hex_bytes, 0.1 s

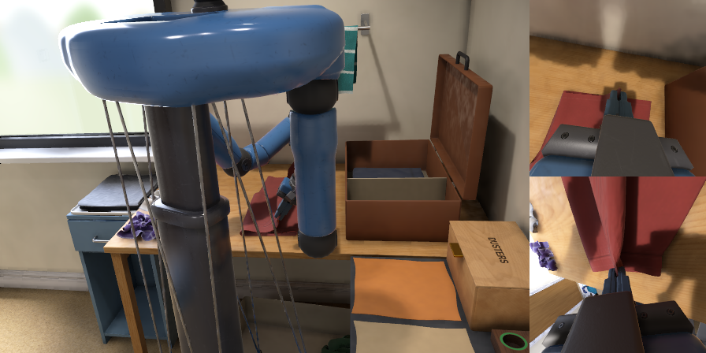R -3 686 1329, -50 84 19, 84 53 -11, 5. L 108 616 1742, 9 74 66, 98 3 -17, 4. Base. Camera 1516, -3 38 92, 100 8 0

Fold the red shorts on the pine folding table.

80283081D8457EF808F4F7B486A86A7F37B7811FFF800800800
